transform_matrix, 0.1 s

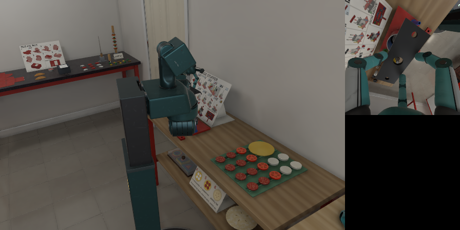R 273 563 269, -8 -2 -100, -96 -25 8, 70, tips 0 -47 152, 36 21 152, -36 21 152. Base. Camera -172 -958 906, 19 87 -46, 97 -24 -5
matrix: 0.256 -0.964 -0.076 0.273 -0.967 -0.255 -0.019 0.563 -0.001 0.078 -0.997 0.269; gripper: 0.070; thumb: 0.000 -0.047 0.152; index: 0.036 0.021 0.152; middle: -0.036 0.021 0.152
base: 0.000 0.000 0.000

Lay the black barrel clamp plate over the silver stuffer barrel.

matrix: 0.256 -0.964 -0.076 0.273 -0.967 -0.255 -0.019 0.562 -0.001 0.078 -0.997 0.265; gripper: 0.055; thumb: 0.000 -0.037 0.151; index: 0.030 0.017 0.151; middle: -0.031 0.018 0.151
